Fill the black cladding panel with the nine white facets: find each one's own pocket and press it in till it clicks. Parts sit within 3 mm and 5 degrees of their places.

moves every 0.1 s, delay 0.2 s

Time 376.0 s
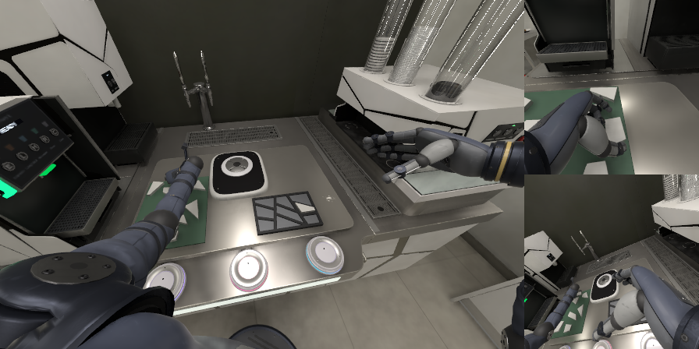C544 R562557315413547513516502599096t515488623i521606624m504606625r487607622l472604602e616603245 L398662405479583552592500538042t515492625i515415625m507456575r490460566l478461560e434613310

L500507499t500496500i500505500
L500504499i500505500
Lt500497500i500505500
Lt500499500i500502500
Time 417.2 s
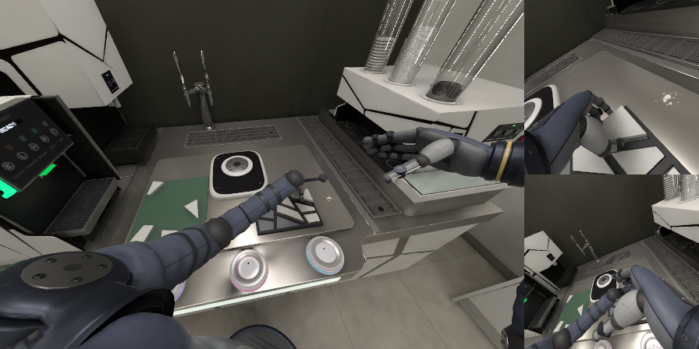C544 R562556315413547513515502599096t515488623i521606624m504606625r487607622l472604602e617603245 L550659378525597497491500400031t515486624i515424625m506455563r490458556l478459551e472618306

hold
hold
L500503499501500500500
L500507499
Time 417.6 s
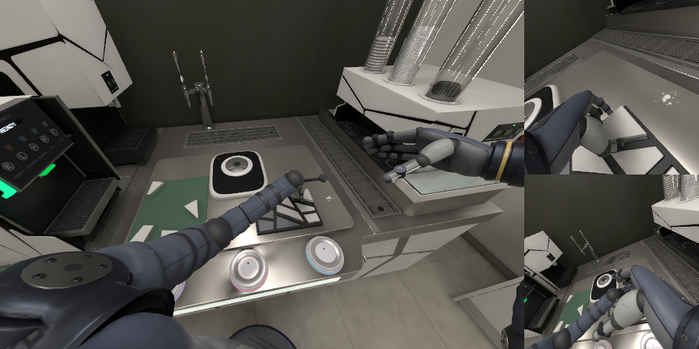C544 R562557315413547513515502599096t515488623i521606624m504606625r487607622l472604602e616603245 L550659378525597497491500400031t515486624i515424625m506455563r490458556l478459551e471618306

L500508499
L500506500501500500500
L500505500
L500504500t500490499i501511498r500499499
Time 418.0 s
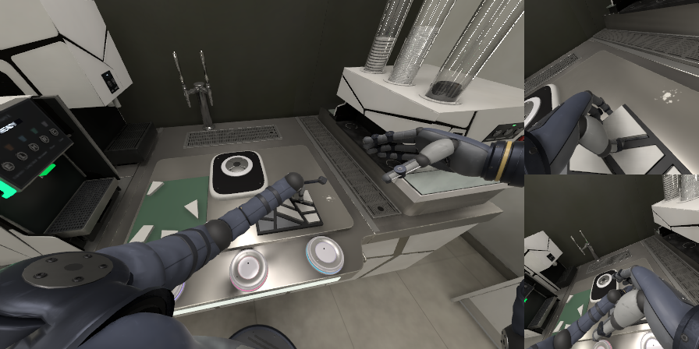C544 R562557315413547513515502599096t515488623i521606624m504606625r487607622l472604602e616603245 L550661378525597498491501400031t515486624i515424625m506455563r490458556l478459551e471619305

Lt500497500i500504500r500499500
L500501500t500501500i500499500r500501500
Lt500502500i500498500r500501500
Lt500503500i500497500
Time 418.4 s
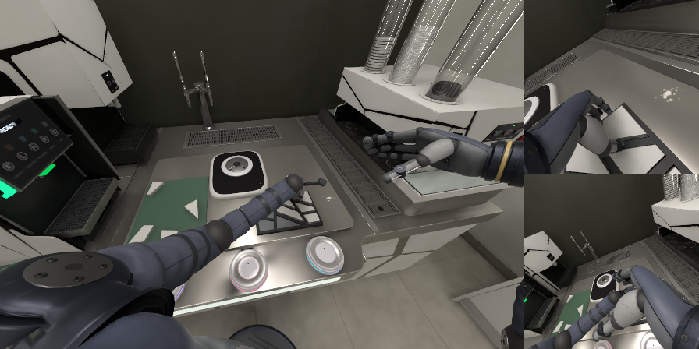C544 R562557315413547513515502599096t515488623i521606624m504606625r487607622l472604602e616603245 L550663378525597499491501400033t514487624i515423626m506455563r490457556l478459551e472619305

L499500501
L500499501i500498500
L500493501t500502500
L500487500t500499500i500505500m500501512r500502510l501502508
